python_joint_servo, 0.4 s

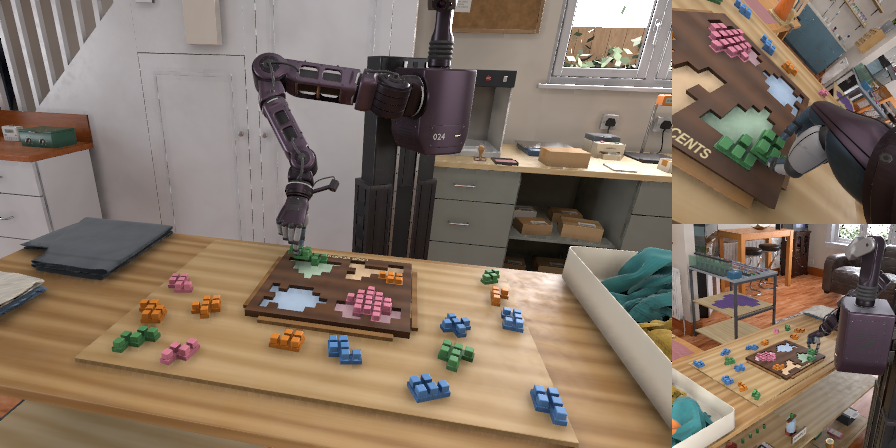R joints 67 121 -119 130 6 -34 97, 200 -459 59, 0 0 -100, 83 -56 0, 17, tips 12 18 104, 12 57 105, 6 38 53, -9 36 47, -18 35 43. Torso joints 697. Base. Camera 992 -727 444, -85 39 -36, 41 91 3
arm.servo_j([1.164, 2.116, -2.084, 2.269, 0.107, -0.589, 1.684])
arm.gripper.move(0.017)
arm.move_thumb(0.012, 0.018, 0.104)
arm.move_index(0.012, 0.057, 0.105)
arm.move_middle(0.006, 0.038, 0.053)
arm.move_ring(-0.009, 0.036, 0.047)
arm.move_little(-0.018, 0.035, 0.043)
torso.move(0.697)
base.move(0.000, 0.000, 0.000)

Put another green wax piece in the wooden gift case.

arm.servo_j([1.166, 2.109, -2.085, 2.264, 0.108, -0.591, 1.686])
arm.gripper.move(0.001)
arm.move_thumb(0.013, 0.029, 0.102)
arm.move_index(0.014, 0.046, 0.103)
arm.move_little(-0.018, 0.034, 0.043)
